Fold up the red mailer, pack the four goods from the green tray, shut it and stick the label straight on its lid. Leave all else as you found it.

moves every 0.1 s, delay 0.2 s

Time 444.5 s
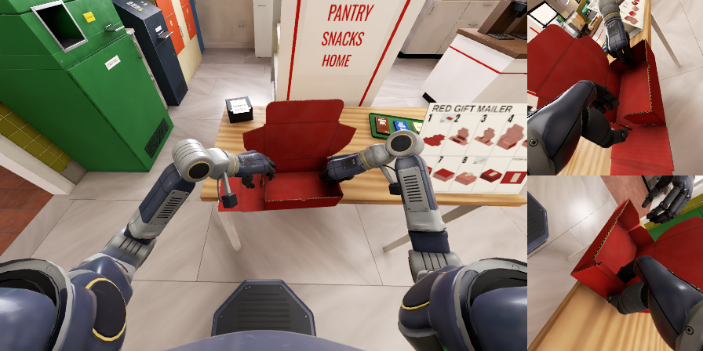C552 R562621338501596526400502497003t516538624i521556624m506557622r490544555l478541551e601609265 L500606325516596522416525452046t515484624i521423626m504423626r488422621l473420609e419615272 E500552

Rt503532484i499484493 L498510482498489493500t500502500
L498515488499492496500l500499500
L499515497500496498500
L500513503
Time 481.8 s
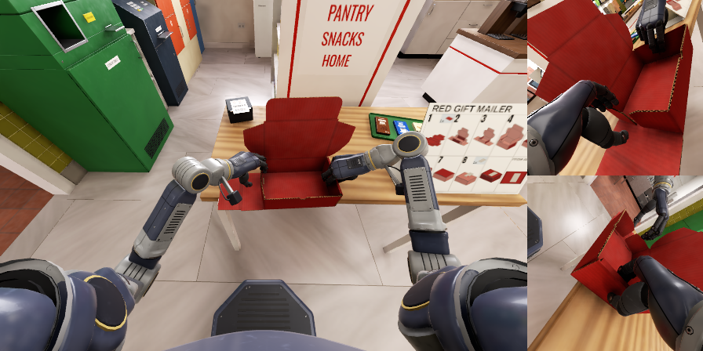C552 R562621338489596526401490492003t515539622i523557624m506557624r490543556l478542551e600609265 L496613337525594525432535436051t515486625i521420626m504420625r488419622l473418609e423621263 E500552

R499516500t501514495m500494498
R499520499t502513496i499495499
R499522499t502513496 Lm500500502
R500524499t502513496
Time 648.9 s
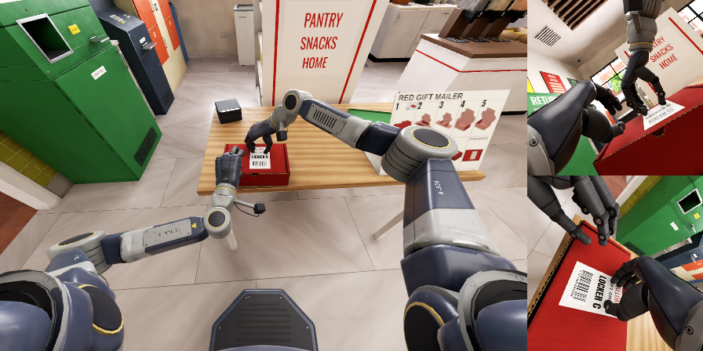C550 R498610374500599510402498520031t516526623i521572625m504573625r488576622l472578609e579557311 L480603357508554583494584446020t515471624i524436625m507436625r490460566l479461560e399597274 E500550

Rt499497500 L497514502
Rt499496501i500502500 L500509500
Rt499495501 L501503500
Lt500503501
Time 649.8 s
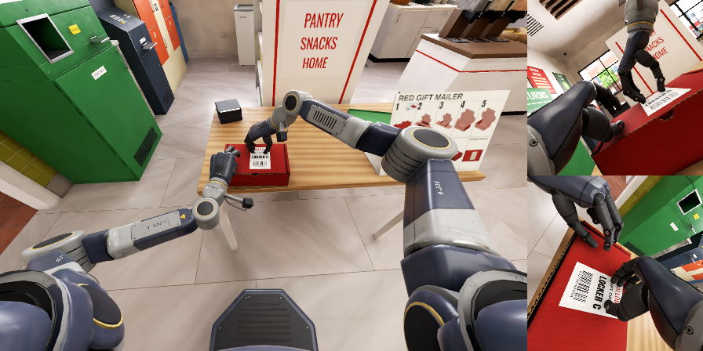C550 R498610373500599511402498521036t514523624i521574625m504574625r488576622l472578609e580557311 L477608359512559580492581442017t515467624i524436625m507436625r490460566l479461560e396596272 E500550

R502503476 Lt500509501
R501503476e513495495
R501503477m500501500e512494495 Lt500511502
R501503478e510494495
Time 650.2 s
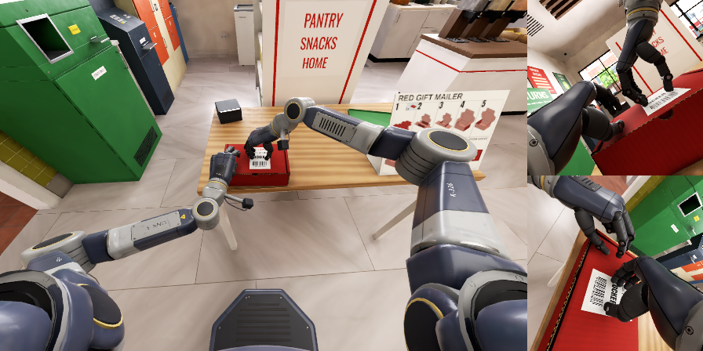C550 R498610363500599511402498521039t514521624i521575626m504574625r488576622l472578609e586555308 L477608359512559580492581442016t515467623i524436625m507436625r490460566l479461560e396596272 E500550

R501503480r500499500l500499500e508496496 Lt500512502
R502502488e506500497 Lt500513502
R502502495t502499500
Rt501498500m500499500 Lt500513502
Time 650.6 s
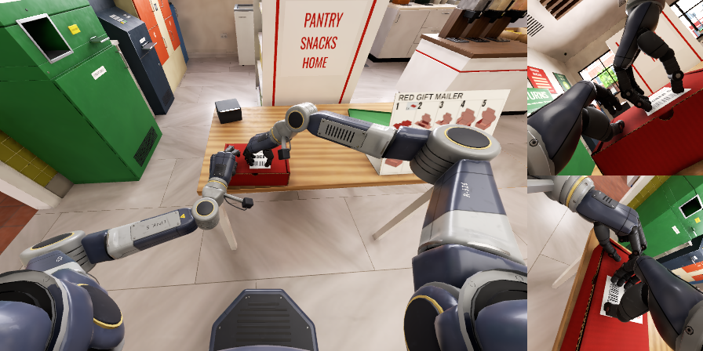C550 R499610356500599511402498521039t514521624i521575626m504575625r488575622l472577609e590553307 L477608359511559580492581442017t515468624i524436625m507436625r490460566l479461560e396596273 E500550

Rt501501500i500497499m500497500r500497500l500497500 Lt500514502
Rt501508499i500494499m500498500
Rt502518496i500490498m500497499 Lt500515502
Rt503525494i500488498m500495499 Lt500516502
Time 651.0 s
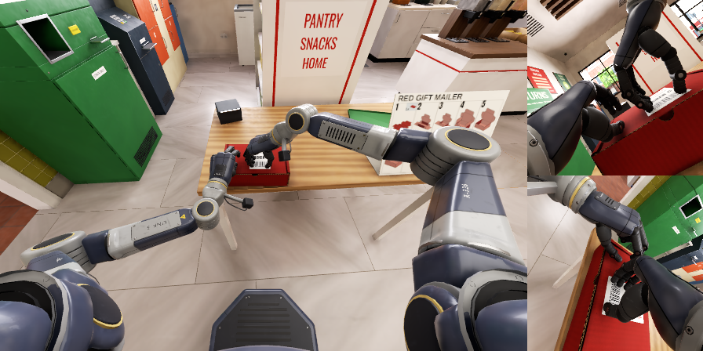C550 R499610356500599511402498520037t514521624i521572625m504573625r488573622l472575609e590554307 L477608359511559580492581442018t515468624i524436625m507436625r490460566l479461560e396596272 E500550

Rt503524493i500488497m500493498r500497500l500497500
Rt502518493i500488497m500492498 Lt501517502
Rt498484505i500505502m500499501r500496500l500497500
Rt498483507m500503502r500497500l500497500 Lt500517502
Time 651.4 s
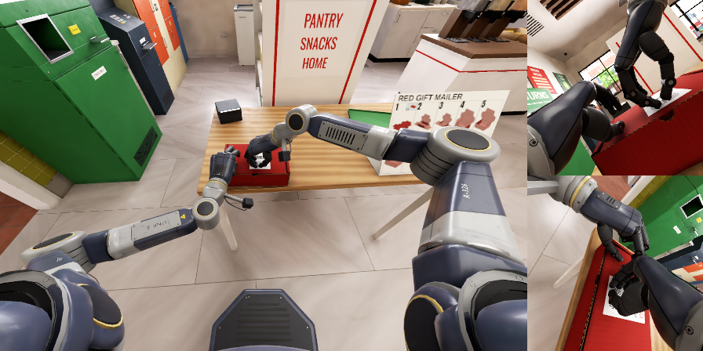C550 R499611356500599510402498520000t517548617i521558622m504566623r488570622l472572609e590554307 L477608359511558580492581442018t515469624i524436625m507436625r490460566l479461560e396596272 E500550

Rt498484506i500505503m500500502r500496500l500496500 Lt500518502
Rt500497501i500503501m500501500r500496500l500496500
Rt501508498i500497499m500497499 Lt500518502
Rt502517495i500492498m500496499 Lt500519502
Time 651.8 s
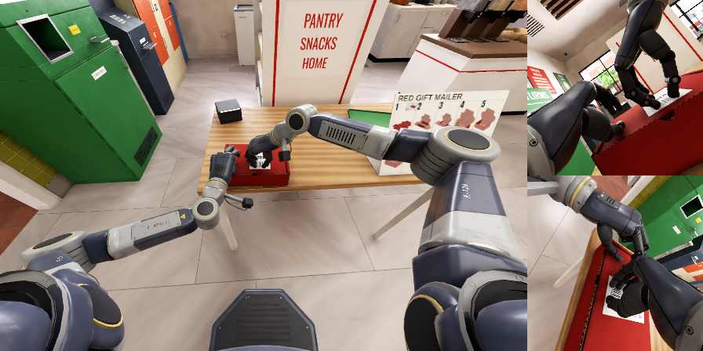C550 R499611356500599511402498520017t515532624i521563625m504566625r488565622l472568609e590554307 L477608359511558580492581442019t515469624i524436625m507436625r490460566l479461560e396596273 E500550

Rt502520493i500490497m500494498r500497500l500496500
Rt503523490i500487496m500493498l500497500
Rt502515492m500494498 Lt500520502
Rt502511495i499491497
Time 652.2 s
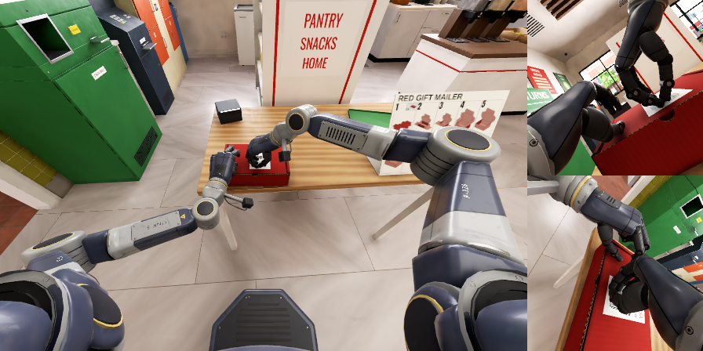C550 R499611356500599510402498520000t516547619i521557623m504562623r488563622l472565609e590554306 L477608359511558580492581442019t515469624i524436625m507436625r490460566l479461560e396596272 E500550

Rt499485506i500503502m500502503r500498500l500498500 Lt500520502
R499500502t500488505i500503501m500504503
R500500506t501499501i500498500m500501501 Lt500521502
R500500513t500493502i500502501m500499500
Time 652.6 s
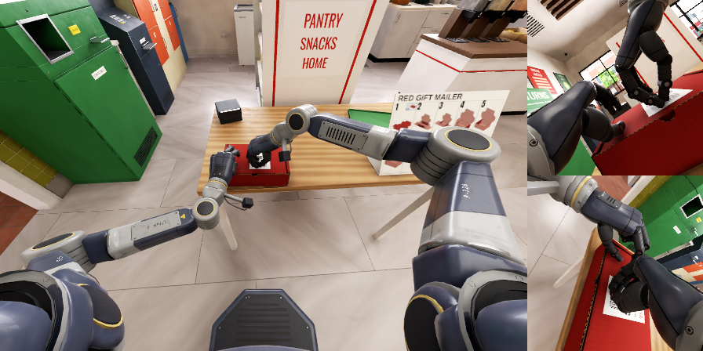C550 R499611356500599511402498520002t515541622i521557624m504560625r488560622l472562609e590554307 L477608360511558580492581442019t515470624i524436625m507436625r490460566l479461560e396596273 E500550

R500500520i500501502
R500500523i500503502m500499501
R500500523 Lt499521502
R500501524i500504501e485502506
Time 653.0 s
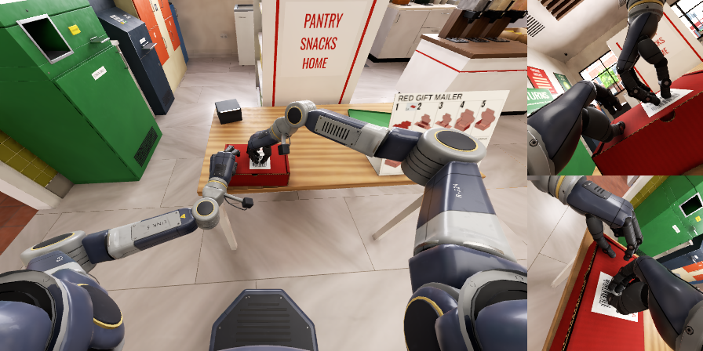C550 R499610364500599510402498520007t516536624i521557625m504559625r488560622l472562609e586556309 L477608360511558581492581442020t515470624i524436625m507436625r490460566l479461560e396596273 E500550

R500501524t499499501 Lt499522502
R500501524
R500501523i500504501
R501501514t498499500 L501506499
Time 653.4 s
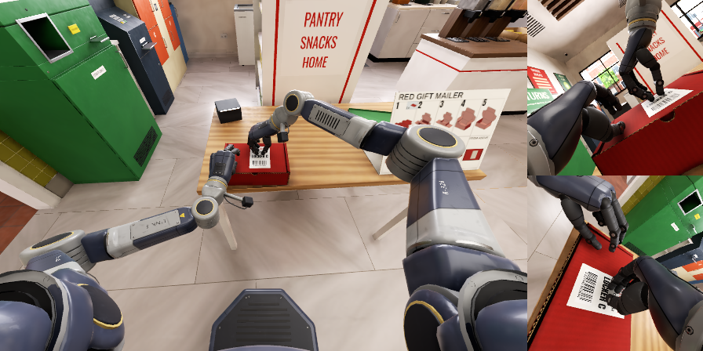C550 R498609374500599510402498520009t516535625i521559626m504559625r488560622l472562609e578557312 L477607360511558581492581442020t515471625i524436625m507436625r490460566l479461560e396595273 E500550

R501502505
Rt498499500
Ri500501500 Lt499522501
R501500501 L501504499
R501488500 L501492499e500493504
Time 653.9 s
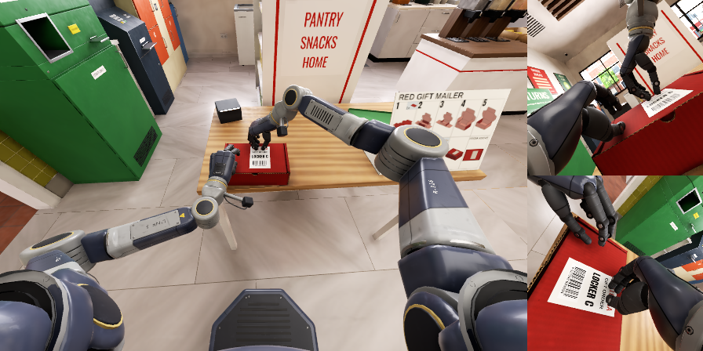C550 R498609378500599510402498520010t515534625i521560626m504559625r488560622l472562609e575557312 L477607360511558581492582443020t515470625i524436625m507436625r490460566l479461560e396595273 E500550

R503476499t499497500i500503500m500502500r500502500l500502500 L500480499t499524501i500498500m500498500e497487507
R509474495500502501500t500498500i500501500 L495476497t499518500
R515481491500504502500t501497500i500502500m500504500r500503500l500503500 L491479495500501501500t500503499i500496500m500496500
R521486489500505503500t501497500i500502500m500504500r500503500l500503500 L486485495t500487499
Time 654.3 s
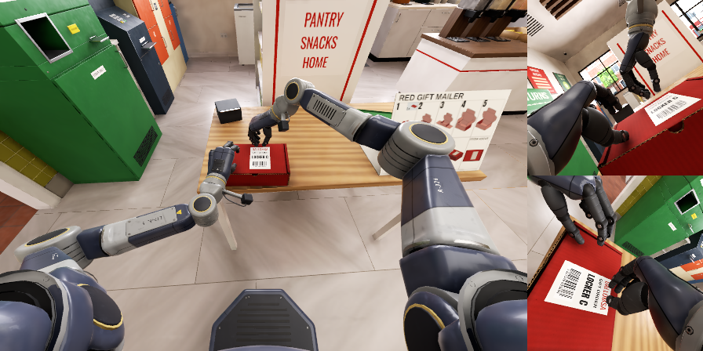C550 R500602377500599510402498522013t514532625i521562626m504560625r488561622l472563609e578554311 L476601359511559580492581442043t514492626i524434625m507434625r490460566l479461560e394592273 E500550

R524489488500505503500r500503500e528495488 L482490495499501500500t501502499i500496500m500496500
R524491489500505503500t500496500i500504500m500504500r500504500l500504500e527496487 L481493495499502500500t501489499i499503499m499502499r500499498l500500498
R524491489499506503500i500503500e526496485 L481493495499502500500t500495499i500494500m500494500r500499500l500501500
R524491489499506504500t500495500i500505500m500505500r500505500l501505500 L481493495499502500500
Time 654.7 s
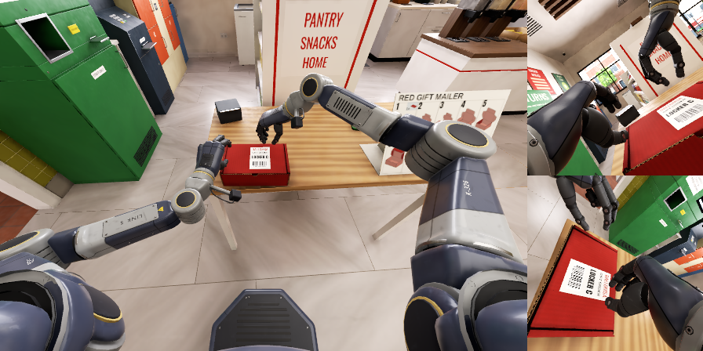C550 R510597373497599511405494529020t515529625i521564626m504564625r488565622l472567609e590552306 L468596357513560579490580441042t515488625i524431625m506431625r490460566l479461559e387586267 E500550

R524491488500505504500t500498500i500502500m500503500r500503500l500503500 L480493495t500501500i500491501m500492501r500500501l500500501e487483481
R525490488500505503500t500495500i500505500m500505500r500505500l500505500 L480492495499502501500e488480480
R525491488499506503500t500497500i500502500m500502500r500502500l500502500 L481493495t500504500i500496500m500496500e489484480
R524492489499506503500t501494500i500506500m500506500r500506500l500506500 L481494495499502500500t500504500i500497500m500496500e491487480
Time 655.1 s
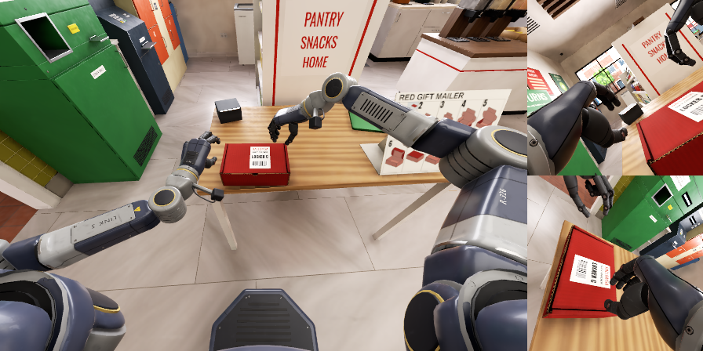C550 R520593368492599511408489537029t514525625i521569626m504569625r488570622l472572610e602550298 L460593355515561578488579440044t515483624i524423626m506424625r490459566l479461560e381579259 E500550

R524491489500506503500t501498500i500502500m500502500r500502500l500502500 L481493495499502500500i500497500e492487479
R524491489500505503500t500494500i500506500m500506500r500506500l500506500 L480493495t500504500i500496500m500496500e492486479
R524490488499505503500t500497500i500502500m500502500r500502500l500502500 L480492495499501500500e494486480
R524491488499506503500t500493500i500506500m500506500r500506500l500506500 L481493495499502500500t500505500i500495500m500495500e495488479
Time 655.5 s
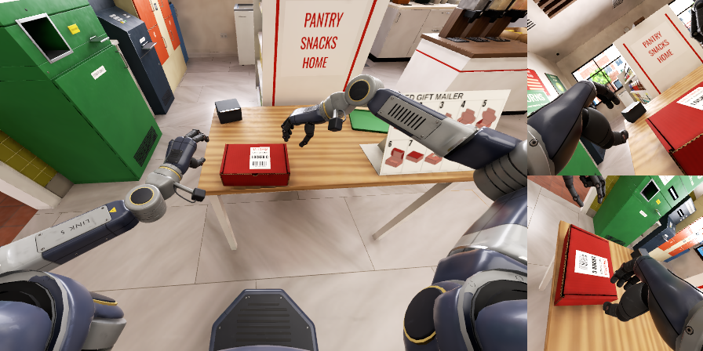C550 R531589363488599511412484545038t515520625i521574626m504574625r488574622l472576610e611549289 L451590353516562576487578439052t515487624i524420626m506420625r490459566l479461560e378572249 E500550

R524491489500506504500t500498500i500502500m500502500r500502500l500502500 L481493495499502500500i500497500m500497500e496489479
R524491489500505504500t500493500i500506500m500506500r500507500l500506500 L480493495499502500500t500506500i500495500m500495500
R523492489499505503500 L482493495499502501500m500496500
R514495493m500504500 L489496497
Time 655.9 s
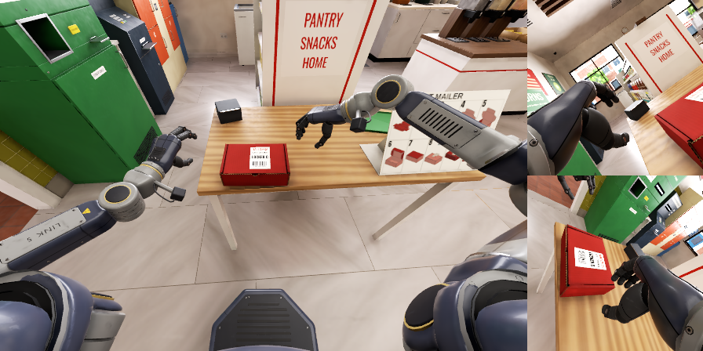C550 R541585359484598512418480553049t515515625i521579626m504579625r488580622l472582610e619550280 L442587352519564575485577438062t515492624i524415626m506415625r490459566l479461560e376567239 E500550

R504498497
hold
hold
hold
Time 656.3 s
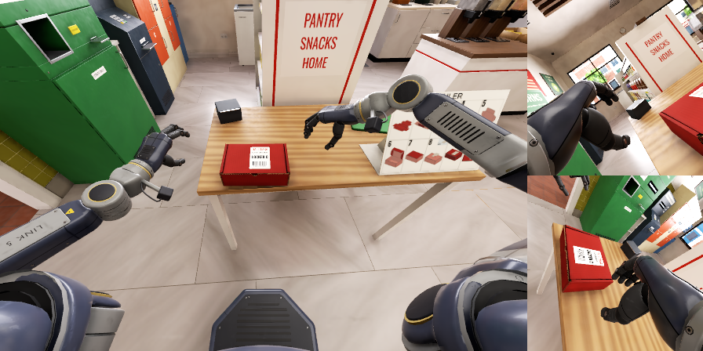C550 R545584357483598512419479555057t515510625i521582626m504583625r487584622l472585610e620550277 L440587351519564574484577438067t515495624i524412626m506412625r490459566l479461560e376566237 E500550

hold
L501499498
hold
hold
hold
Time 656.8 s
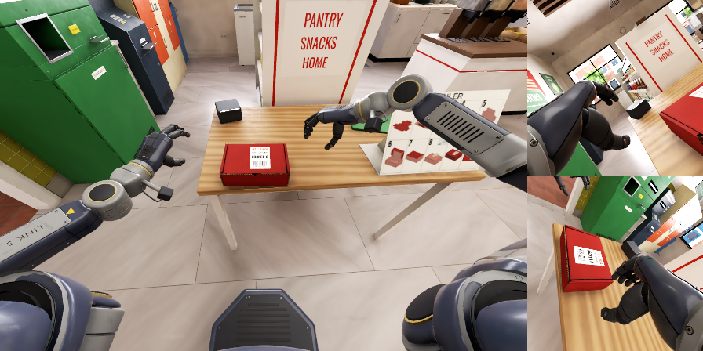C550 R545584357483598512419479555057t515510625i521582626m504583625r487584622l472585610e620550277 L440586351519564574484577438067t515495624i524412626m506412625r490459566l479461560e376566237 E500550

hold
hold
hold
hold
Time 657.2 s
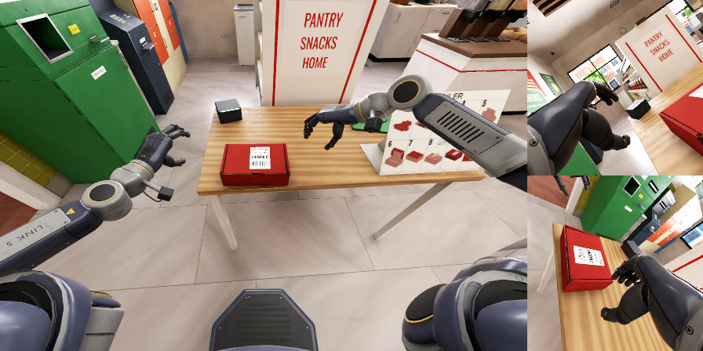C550 R545584357483598512419479555057t515510625i521582626m504583625r487584622l472585610e620550277 L440587351519564574484577438067t515495624i524412626m506412625r490459566l479461560e376566237 E500550

hold
hold
